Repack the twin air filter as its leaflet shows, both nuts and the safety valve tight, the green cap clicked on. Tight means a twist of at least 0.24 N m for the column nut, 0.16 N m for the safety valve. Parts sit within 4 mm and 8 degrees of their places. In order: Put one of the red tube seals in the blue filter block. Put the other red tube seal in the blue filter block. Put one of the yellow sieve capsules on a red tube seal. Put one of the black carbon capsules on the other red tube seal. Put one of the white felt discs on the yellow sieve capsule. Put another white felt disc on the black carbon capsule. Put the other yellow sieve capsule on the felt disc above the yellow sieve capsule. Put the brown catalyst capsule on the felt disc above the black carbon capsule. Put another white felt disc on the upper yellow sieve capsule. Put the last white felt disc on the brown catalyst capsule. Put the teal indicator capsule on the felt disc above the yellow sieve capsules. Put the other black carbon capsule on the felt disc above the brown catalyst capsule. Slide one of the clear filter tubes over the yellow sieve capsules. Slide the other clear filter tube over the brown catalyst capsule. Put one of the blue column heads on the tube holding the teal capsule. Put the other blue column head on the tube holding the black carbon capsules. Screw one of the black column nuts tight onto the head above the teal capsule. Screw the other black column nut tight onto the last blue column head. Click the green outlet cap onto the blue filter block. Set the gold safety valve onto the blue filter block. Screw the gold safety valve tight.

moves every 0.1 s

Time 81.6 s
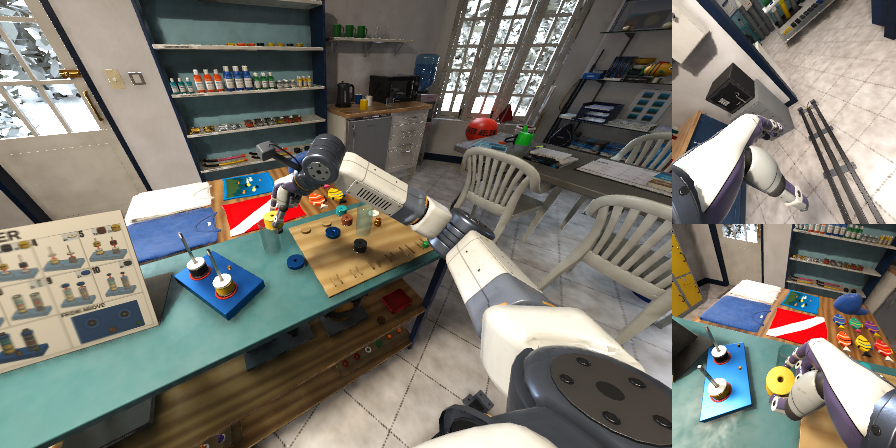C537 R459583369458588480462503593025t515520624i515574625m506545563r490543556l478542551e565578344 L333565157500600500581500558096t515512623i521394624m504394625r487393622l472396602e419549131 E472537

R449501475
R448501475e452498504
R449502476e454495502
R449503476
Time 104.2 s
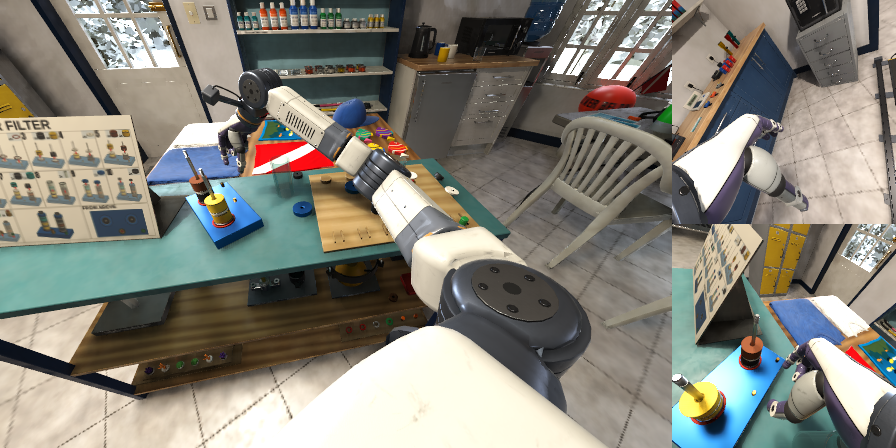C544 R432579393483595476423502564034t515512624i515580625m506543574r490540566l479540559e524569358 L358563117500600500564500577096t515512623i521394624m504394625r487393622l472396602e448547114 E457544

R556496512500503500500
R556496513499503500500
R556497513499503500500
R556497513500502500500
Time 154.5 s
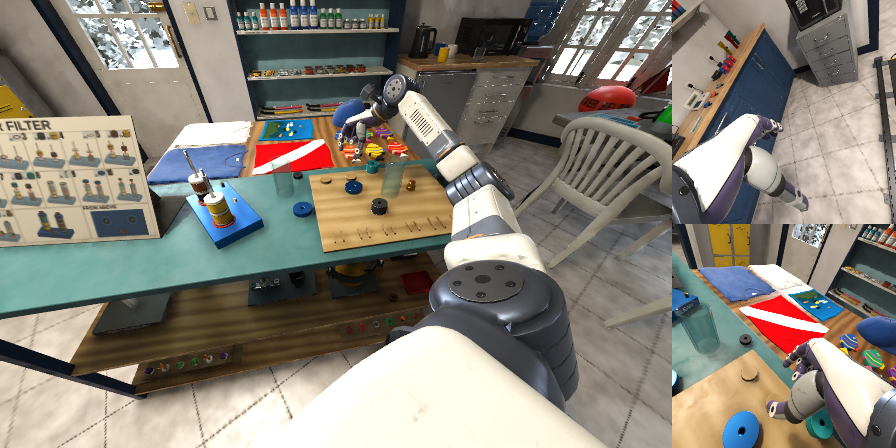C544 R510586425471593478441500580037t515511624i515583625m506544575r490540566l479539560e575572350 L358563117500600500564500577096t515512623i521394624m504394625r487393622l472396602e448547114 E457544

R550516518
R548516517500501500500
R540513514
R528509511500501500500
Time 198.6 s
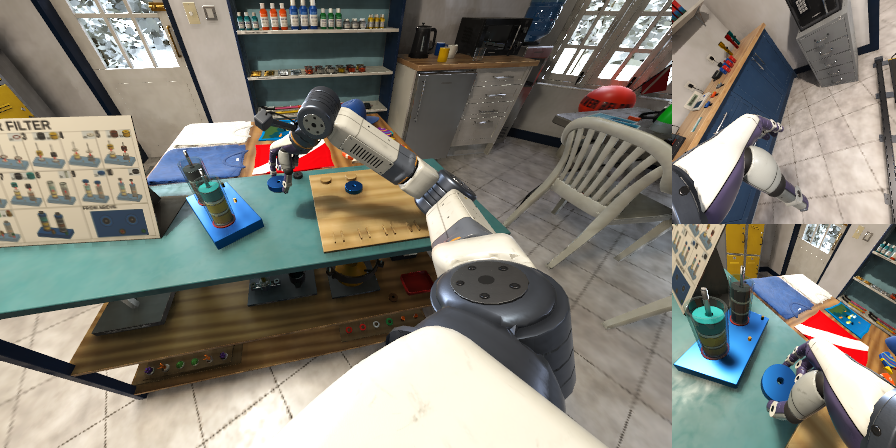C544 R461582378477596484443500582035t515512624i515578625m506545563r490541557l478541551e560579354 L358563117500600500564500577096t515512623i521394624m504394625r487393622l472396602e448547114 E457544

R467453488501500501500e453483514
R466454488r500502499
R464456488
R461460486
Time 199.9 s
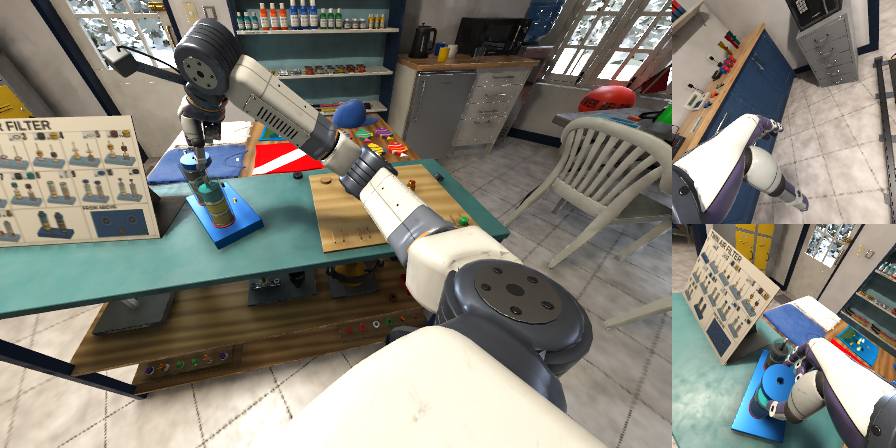C544 R425560365475596486443497582035t515512624i515578625m506545563r490543556l478541551e517567357 L358563117500600500564500577096t515512623i521394624m504394625r487393622l472396602e448547114 E457544

R500501500
R500504499499500499500
R500508499499500498500
R500510499
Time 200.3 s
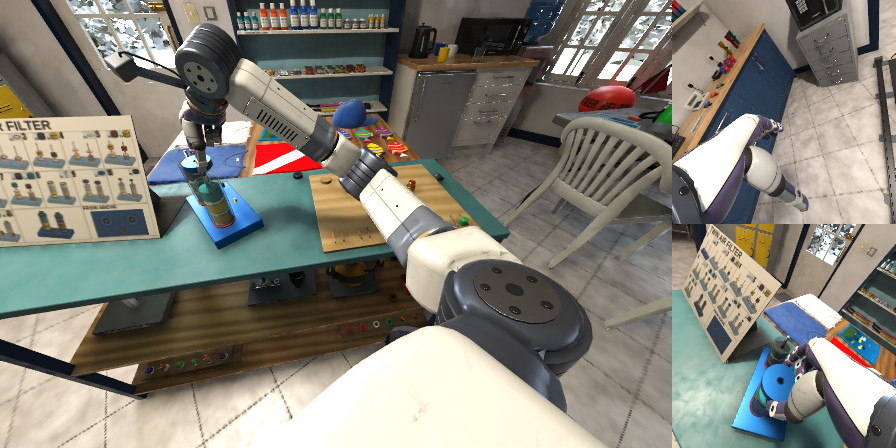C544 R425563365477596485443499582035t515512624i515578625m506545563r490543556l478541551e517567357 L358563117500600500564500577096t515512623i521394624m504394625r487393622l472396602e448547114 E457544

R500512500
R501515500
R501518500
R500516500
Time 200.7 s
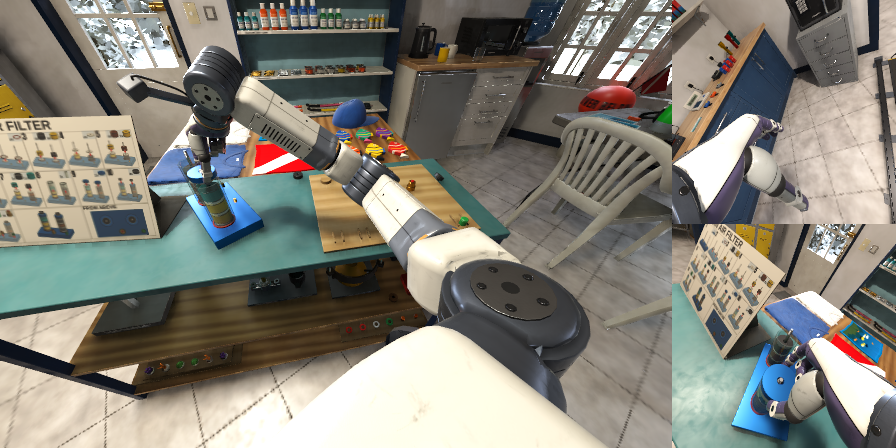C544 R425569365477596485443499582035t515512624i515578626m506545563r490543556l478541551e518571357 L358563117500600500564500577096t515512623i521394624m504394625r487393622l472396602e448547114 E457544

R500511500
R500506500
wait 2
Rt500512499i501488498
Rt500504500i500496500
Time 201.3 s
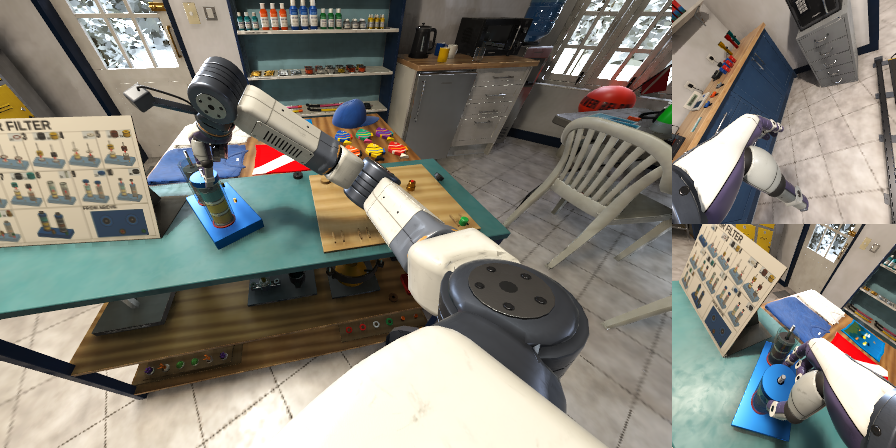C544 R425571365477596485443499582035t515512624i515579625m506545563r490543556l478541551e519573357 L358563117500600500564500577096t515512623i521394624m504394625r487393622l472396602e448547114 E457544

Rt500499500i500501500
Rt500497500i500503500
Rt500495500i500505500
Rt500493500i500509500m500499505r500498504l500499502
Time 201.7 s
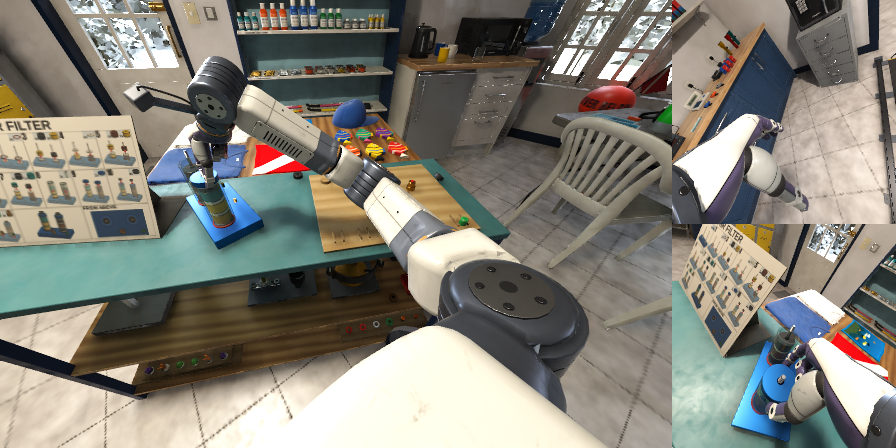C544 R425571365477596485443499582040t515508624i515582626m506545563r490543556l478541551e519573357 L358563117500600500564500577096t515512623i521394624m504394625r487393622l472396602e448547114 E457544

Rt500496500i500506500m500499506r500499503l501498505
Rt500499500m500500506r500498507l500499504
R500499500m500500506r500500504
R502491500m500500505r500500504l500500502e502492502
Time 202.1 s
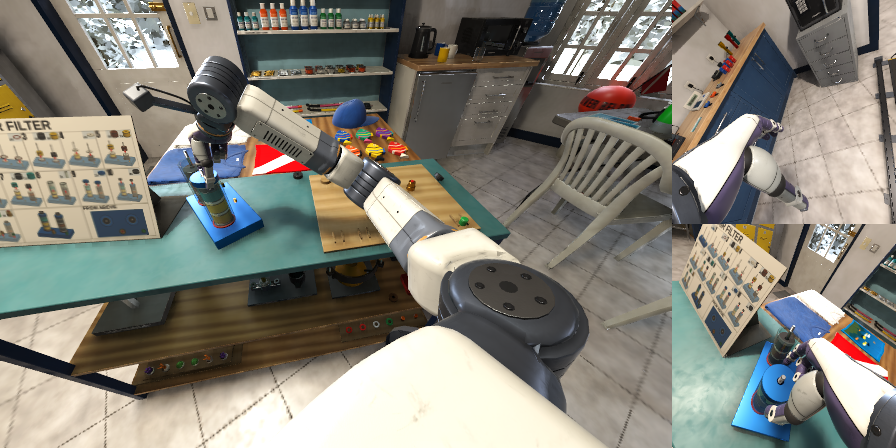C544 R425571365477596485443499582046t515505624i515588626m506544570r490541562l478540556e519573357 L358563117500600500564500577096t515512623i521394624m504394625r487393622l472396602e448547114 E457544

R506484502r500500502
R520489508m500500502r500500502
R535501514500500499500l500500502
R547512520r500499501
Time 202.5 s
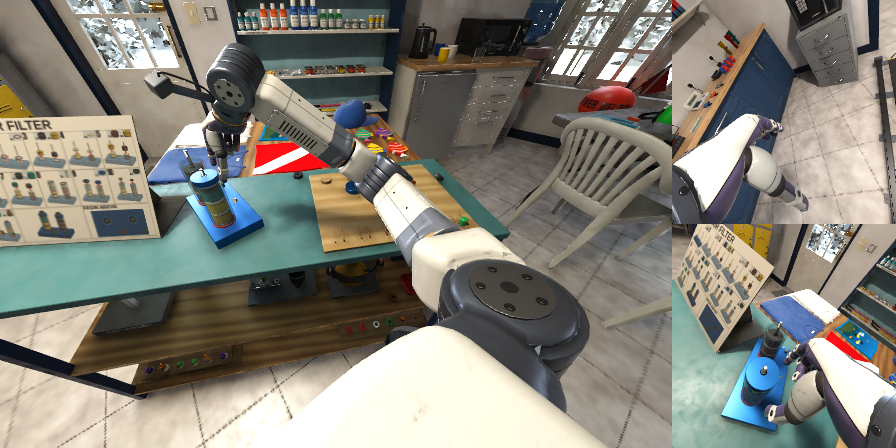C544 R435568369478596485443499582046t515505624i515588626m506544574r490541565l478540558e526571358 L359563117501600500564500577096t515512623i521394624m504394625r487393622l472396602e448547114 E457544

R552517522500500499500r500499501
R553518522l501500501
R552518521501500499500r500500501
R552518521501500498500
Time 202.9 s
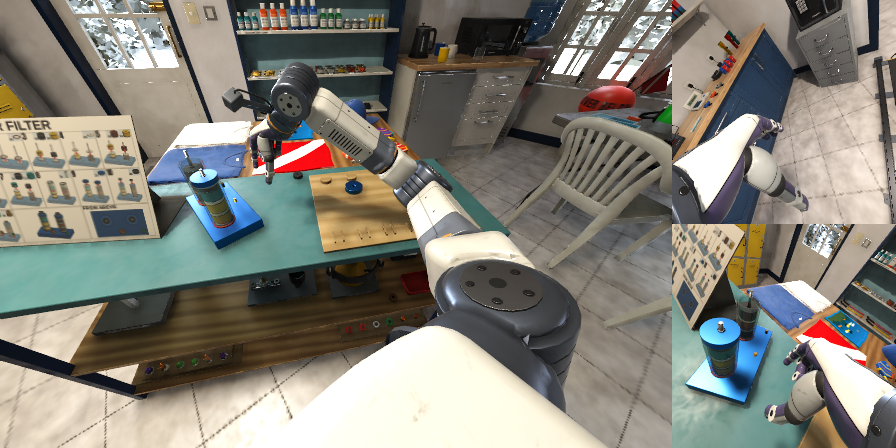C544 R457576378479597486443499582046t515505624i515588626m506544574r490540566l479539559e548575358 L358563117500600500564500577096t515512623i521394624m504394625r487393622l472396602e448547114 E457544

R552518521
R552518521
R552518521500500499500e556489482
R552518521500500498500
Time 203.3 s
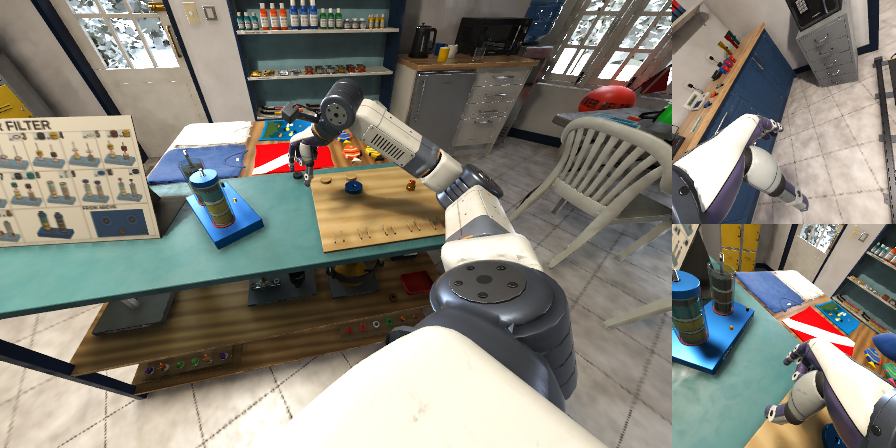C544 R478583386480597486443500582046t515505624i515588626m506544574r490540566l479539559e571574352 L358563117500600500564500577096t515512623i521394624m504394625r487393622l472396602e448547114 E457544

R553517521
R552518521500499499500
R553518522501500499500
R552518522501500499500
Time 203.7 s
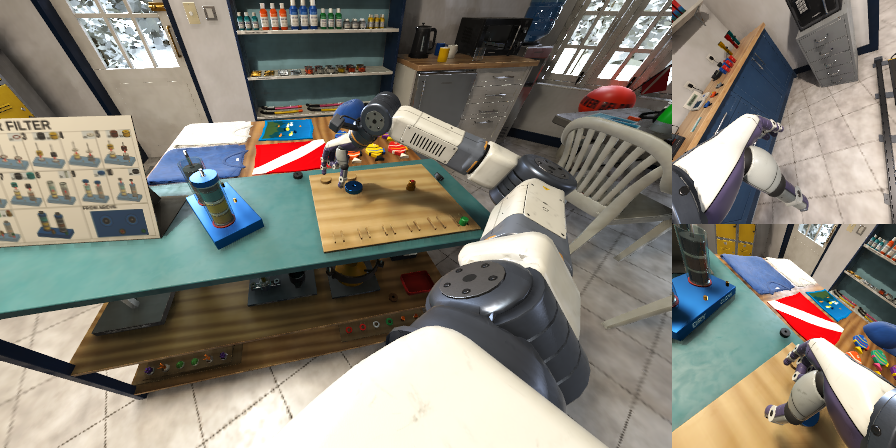C544 R500591395482598487442500582046t515505624i515588626m506544574r490540566l479539559e591564342 L358563117500600500564500577096t515512623i521394624m504394625r487393622l472396602e448547114 E457544

R549516520
R540513517500500499500
R528509512
R515506506
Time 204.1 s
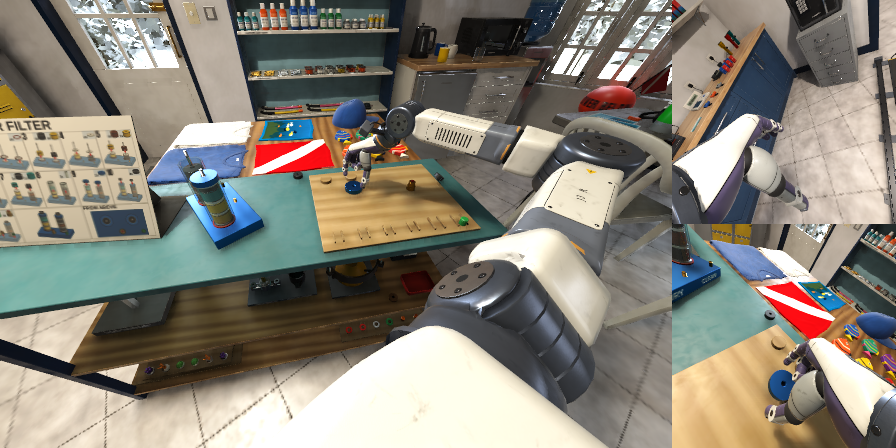C544 R514596401483598487442501581046t515505624i515588626m506544574r490540566l479539559e599550334 L358563117500600500564500577096t515512623i521394624m504394625r487393622l472396602e448547114 E457544

hold
hold
R500500500
hold
R500505504
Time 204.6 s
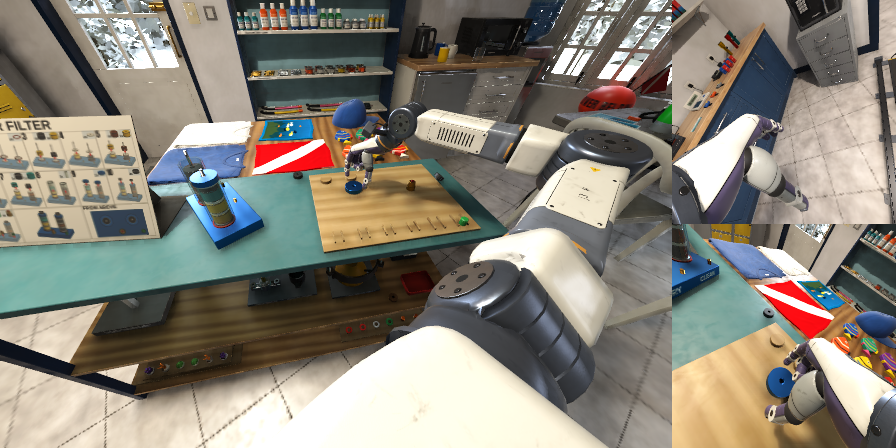C544 R515596401483598487442501582046t515505624i515588626m506544574r490540566l479539559e600549333 L359563117500600500564500577096t515512623i521394624m504394625r487393622l472396602e448547114 E457544

R499513512501500500500
R498519515
R498520513
R500518508
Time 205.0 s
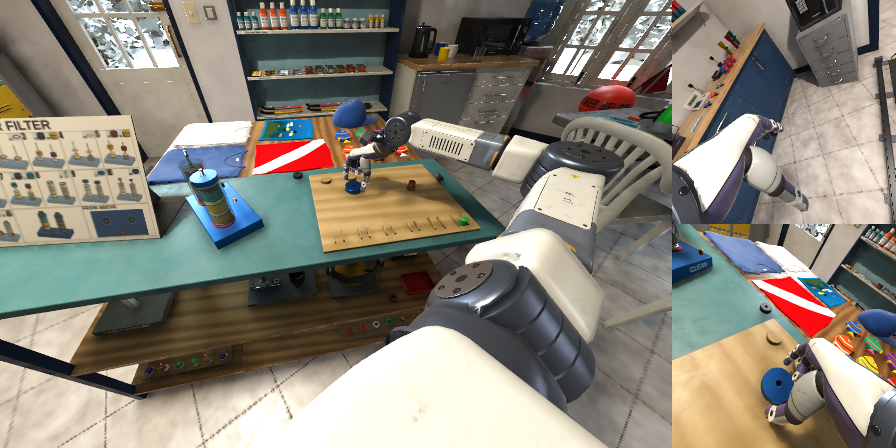C544 R515602406483598488442500581046t515505624i515588626m506544574r490540566l479539559e597554336 L358563117500600500564500577096t515512623i521394624m504394625r487393622l472396602e448547114 E457544

R500515504
R500510501
R500505500
hold
